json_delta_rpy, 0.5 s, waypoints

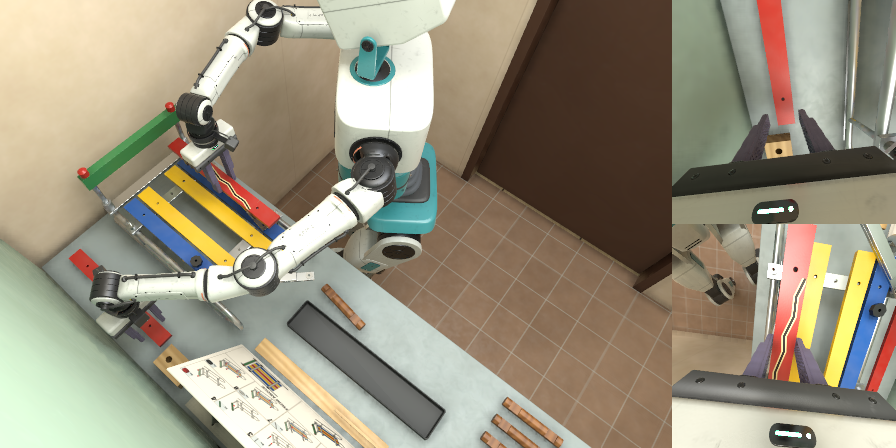R 427 147 188, -7 5 -100, 59 81 0, 39. L 570 507 65, 0 0 -100, -57 -82 0, 54. Base. Camera 102 820 1255, 2 -47 -88, -100 -7 2

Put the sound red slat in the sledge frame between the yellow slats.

{"right": {"position": {"x": -0.4, "y": -0.1, "z": -0.1}, "rotation": {"roll": 0.0, "pitch": -0.1, "yaw": 0.0}, "grip": 0.15}, "left": {"position": {"x": 3.1, "y": -4.1, "z": -45.6}}}
